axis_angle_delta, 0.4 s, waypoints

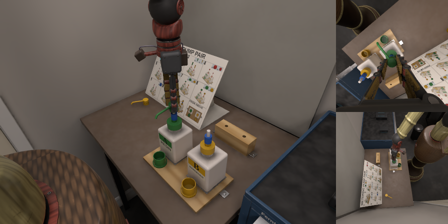R 458 264 231, 0 0 -100, 39 92 0, 28. Base. Camera 193 -232 610, 36 72 -59, 87 -49 -8

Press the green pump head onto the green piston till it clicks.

position: -0.3 -0.1 -2.0; rotation: 0.03 0.91 -0.40 0.4; gripper: 1.7
base: -0.1 0.0 0.0
